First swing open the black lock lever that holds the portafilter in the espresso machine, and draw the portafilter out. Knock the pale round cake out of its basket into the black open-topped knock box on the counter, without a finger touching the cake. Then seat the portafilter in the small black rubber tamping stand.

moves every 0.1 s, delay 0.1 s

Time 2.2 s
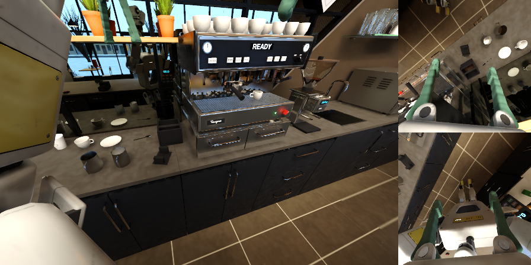C532 R542491293500600500589500454124e580457228 L434495384500600500411500546124e451465310

hold
L495501502500501501500
L488501505499502503500
L474503510499504506500
L459505517498506509500
L444507522497508513500
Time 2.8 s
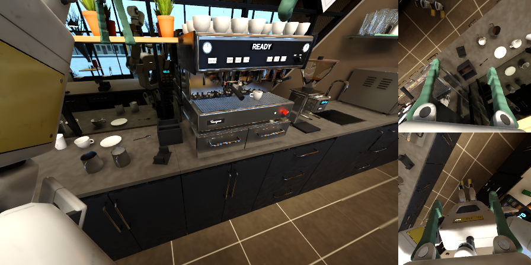C532 R542491293500600500589500454124e580457229 L426496387493600499414495550124e450467312

L434508525496510516460
L432506523494510520460
L434504518490509524460
L440502512486507529460
L447499507483506532460
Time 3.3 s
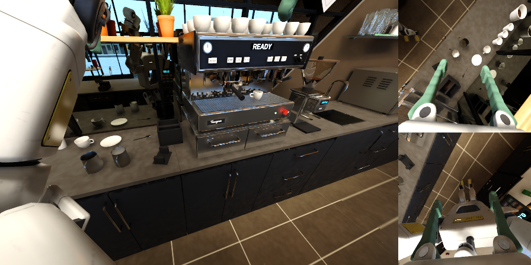C532 R542491293500600500589500454124e580457228 L392499397459590489429475566082e440480328

L459495503480504534460
L470492499478502535460
L483491496477499535460
L495491494476496533468
L507493492475493531500
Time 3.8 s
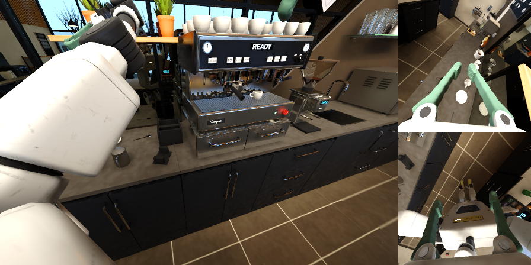C532 R542491293500600500589500454124e580457228 L375496397416542464450468580010e450499340

L515496489474489528500
L524500487473485526500
L530504485472482524500e507570510
L536505484473479522500e501569506
L542504484475476520500e493566503
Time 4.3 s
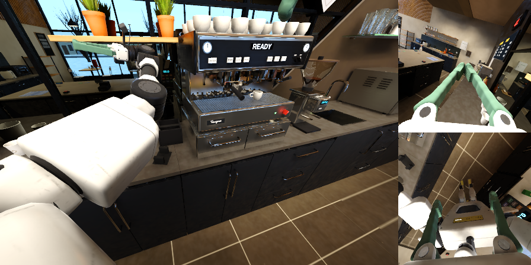C532 R542491293500600500589500454124e580457228 L386496391424477440442484580000e460533348

L549504485476473518500e485561501
L554503486479469516500e481553498
L558503487482467514500e477544497
L561505490485465513500e475540496
L563505492489463514500e471532496
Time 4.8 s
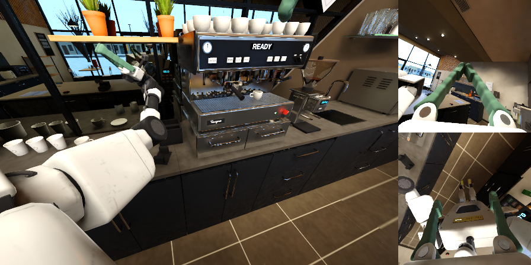C532 R542491293500600500589500454124e580457228 L415498384473433430412489545000e453564348

L562507495492462514500e467528496
L557506498494465513500e467521496
L549506499497470511500e470514497
L543506500498473510500e471508498
L533504501499479508500
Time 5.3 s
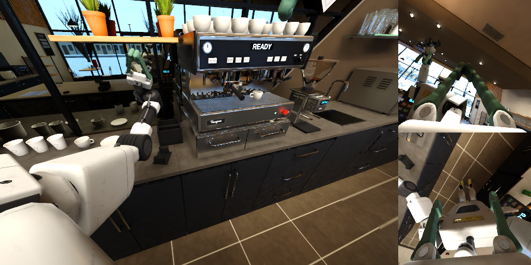C532 R542491293500600500589500454124e580457228 L445502382530425440405470490000e439578345

L520502501500487506500
L512501501500492504500
L509501501500494503500
L509501501501494502500
L509500500501494502500e489497501
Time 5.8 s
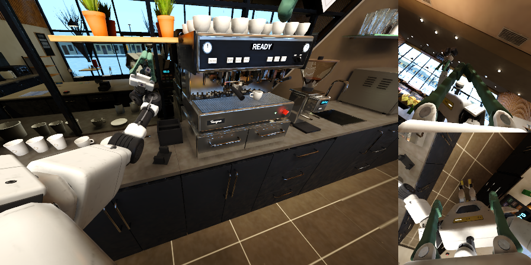C532 R542491294500600500589500454124e580457228 L455503383548428449412462472000e430579345

L510499500501494503500e477498500
L510501500500494503500e467497498
L509501499501495502500e461494496
L509502499500495502500e457492494
L511503501499494502500e459488494
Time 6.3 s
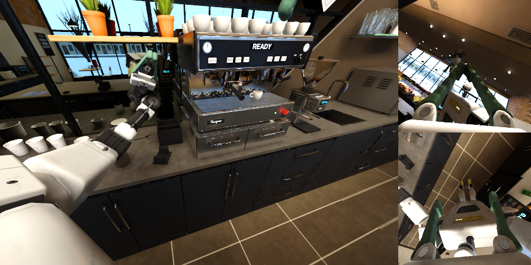C532 R542490293500600500589500454124e580457228 L460503382556431453417459462000e417577344

L511503502499493503500e463484496
L511503502500493503500e467482495
L513504502500492504500e465479494
L515503502500491504500e463475491
L516504503500490505500e464475489
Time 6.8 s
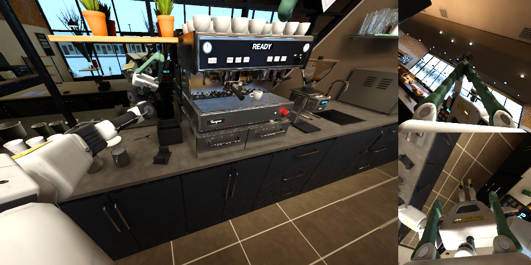C532 R542491293500600500589500454124e580457228 L466505383564434462425455452000e398568341

L517505503500489505500e467478488
L518504502500489505500
L519504501500490505500
L519504502501490505500
L525504503501486507500
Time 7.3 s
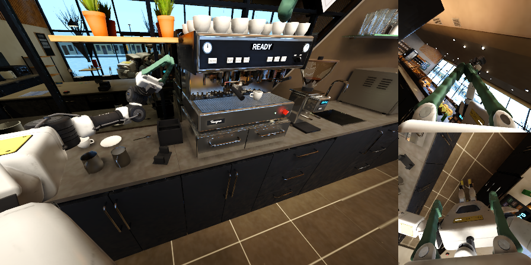C532 R542491294500600500589500454124e580457229 L476507384575439475439450439000e383557336

L534505504501480510500
L539508503502477511500
L543510504503475512500
L546510506503474514500
L547510506503473515500
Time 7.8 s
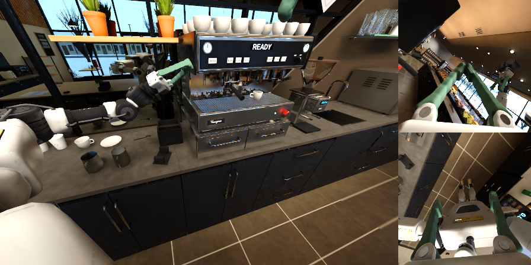C532 R542491294500600500589500454124e580457229 L495511387588453505475445420000e372546329

L546510507503474514500
L544509507503475514500
L542507507503475513500e522485517
L542506506503476513500
L542507506502477514500
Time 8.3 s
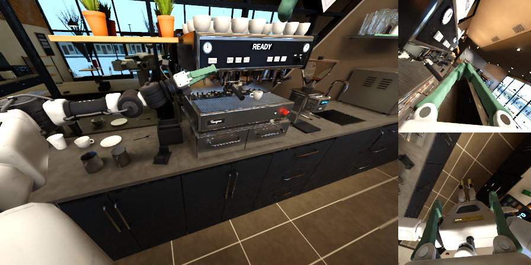C532 R542491293500600500589500454124e580457229 L520517392584476548532451419000e380538335

L540507507502477514500
L534504505501480512500
L528502503499485510500
L523502503499487509500e541469511
L521504504499487509500e544462508
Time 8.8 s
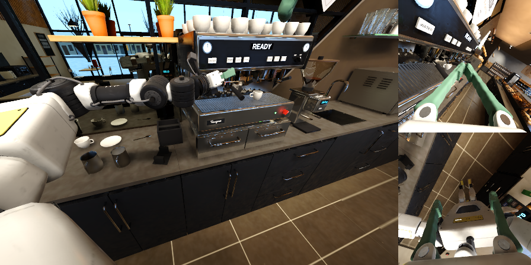C532 R542491293500600500589500454124e580457228 L535520395570490571563462433000e398530344

L522503503499488510500e549461505
L520503503498489510500e549466502
L517501503497491509500e548471498
L515501503496492509500e548474496
L514504503495492510500e549476495
